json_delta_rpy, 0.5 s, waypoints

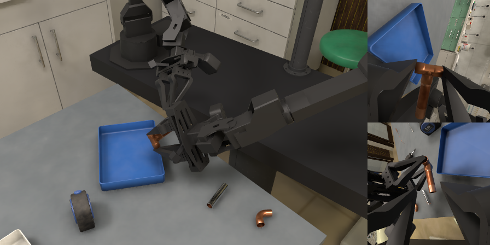R 338 -77 155, 66 39 -65, -18 -75 -63, 38. L 415 -55 113, 18 -86 -48, -3 -50 87, 38. Camera 815 356 663, -58 -48 -66, -64 77 0

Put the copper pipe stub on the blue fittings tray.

{"right": {"position": {"x": 17.7, "y": 21.4, "z": -38.4}, "rotation": {"roll": 1.8, "pitch": 2.3, "yaw": 0.6}}, "left": {"position": {"x": -0.1, "y": 0.0, "z": 0.1}, "rotation": {"roll": 0.1, "pitch": -0.1, "yaw": 0.0}, "grip": 0.42}}
